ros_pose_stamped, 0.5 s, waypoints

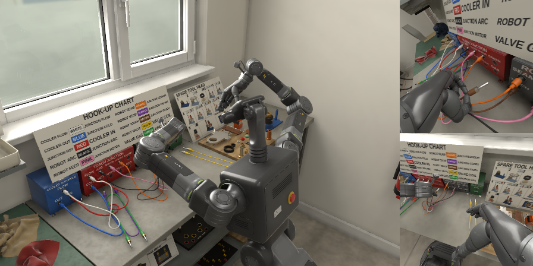R 396 -282 331, -27 55 -79, 94 -3 -34, 96, tips 15 -12 123, 21 106 124, 4 106 125, -13 107 122, -28 104 102. L 588 44 93, 21 -6 -98, -25 -97 0, 0, tips 18 -37 106, 19 -53 108, 6 -45 63, -10 -43 56, -22 -42 51. Base. Camera -432 937 974, 56 -68 -47, -77 -64 2
right_pose: {position: {x: 0.3956, y: -0.2817, z: 0.3310}, orientation: {x: -0.712, y: -0.622, z: -0.084, w: 0.314}}
right_gripper: {position: 0.0960}
right_thumb: {thumb_x: 0.0150, thumb_y: -0.0121, thumb_z: 0.1231}
right_index: {index_x: 0.0211, index_y: 0.1057, index_z: 0.1242}
right_middle: {middle_x: 0.0040, middle_y: 0.1063, middle_z: 0.1253}
right_ring: {ring_x: -0.0125, ring_y: 0.1067, ring_z: 0.1216}
right_little: {little_x: -0.0281, little_y: 0.1044, little_z: 0.1022}
left_pose: {position: {x: 0.5880, y: 0.0443, z: 0.0929}, orientation: {x: 0.986, y: -0.124, z: 0.108, w: 0.015}}
left_gripper: {position: 0.0000}
left_thumb: {thumb_x: 0.0175, thumb_y: -0.0370, thumb_z: 0.1063}
left_index: {index_x: 0.0189, index_y: -0.0527, index_z: 0.1083}
left_middle: {middle_x: 0.0065, middle_y: -0.0447, middle_z: 0.0629}
left_ring: {ring_x: -0.0098, ring_y: -0.0429, ring_z: 0.0558}
left_little: {little_x: -0.0219, little_y: -0.0417, little_z: 0.0510}
base: {forward: 0.0000, left: 0.0000, turn_left: 0.000}

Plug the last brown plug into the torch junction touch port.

right_pose: {position: {x: 0.3957, y: -0.2816, z: 0.3314}, orientation: {x: -0.712, y: -0.622, z: -0.084, w: 0.314}}
right_thumb: {thumb_x: 0.0149, thumb_y: -0.0120, thumb_z: 0.1231}
left_pose: {position: {x: 0.6221, y: 0.0821, z: 0.0531}, orientation: {x: 0.994, y: 0.008, z: 0.108, w: 0.000}}
left_gripper: {position: 0.0004}
left_thumb: {thumb_x: 0.0195, thumb_y: -0.0510, thumb_z: 0.0993}
left_index: {index_x: 0.0219, index_y: -0.0397, index_z: 0.1003}
left_ring: {ring_x: -0.0099, ring_y: -0.0431, ring_z: 0.0554}
left_little: {little_x: -0.0212, little_y: -0.0409, little_z: 0.0518}
